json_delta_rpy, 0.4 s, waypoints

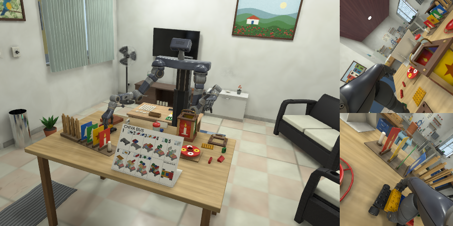R 635 -396 54, 0 0 -100, 100 -5 0, 58, tips 15 10 125, 24 83 125, 6 83 125, -10 43 56, -22 41 51. L 343 371 246, 46 15 -87, -87 28 -41, 96, tips 15 12 123, 21 -106 124, 4 -106 125, -13 -107 122, -28 -104 102. Base. Camera 2126 676 906, -88 -31 -37, -36 93 6

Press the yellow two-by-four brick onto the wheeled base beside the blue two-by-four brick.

{"right": {"position": {"x": 0.8, "y": 0.4, "z": -1.9}, "grip": 0.45, "thumb": {"thumb_x": 2.2, "thumb_y": 25.2, "thumb_z": -4.0}, "index": {"index_x": -0.9, "index_y": -12.7, "index_z": -1.2}, "middle": {"middle_x": -0.4, "middle_y": -11.2, "middle_z": -2.0}, "ring": {"ring_x": -0.4, "ring_y": -0.5, "ring_z": -0.2}, "little": {"little_x": 0.7, "little_y": -0.5, "little_z": 0.7}}, "left": {"position": {"x": 0.0, "y": -0.1, "z": 0.0}}}
